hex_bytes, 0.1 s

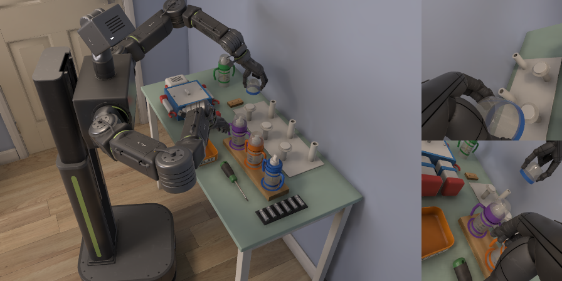R 13 943 1066, 0 100 0, 57 0 82, 80, tips 13 -7 104, 18 85 106, 3 86 105, -10 86 102, -23 85 87. L 172 888 1299, 0 100 0, -98 0 19, 47, tips 12 -9 104, 19 -69 105, 5 -68 105, -9 -35 47, -18 -35 43. Base. Camera 1147, 0 67 74, 100 0 0

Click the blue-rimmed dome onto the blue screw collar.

7FC7FC80180080080002480080080080080080080080080080080080080080080091C77F801803807838998800800800800800800800800800800800800800800800800800800
